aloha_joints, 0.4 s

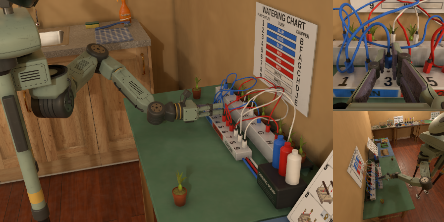R joints -57 98 117 128 22 -61 62, 823 -57 72, 98 -20 -6, -20 -98 0, 11. Torso joints 603. Base. Camera 134 -1215 720, 34 83 -44, 91 -41 -6
[-1.000, 1.702, 2.046, 2.228, 0.385, -1.065, 1.082, 0.09, 0.603, 0.000, 0.000, 0.000]

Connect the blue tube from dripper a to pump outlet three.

[-0.995, 1.695, 2.051, 2.220, 0.390, -1.066, 1.083, 0.00, 0.603, 0.000, 0.000, 0.000]
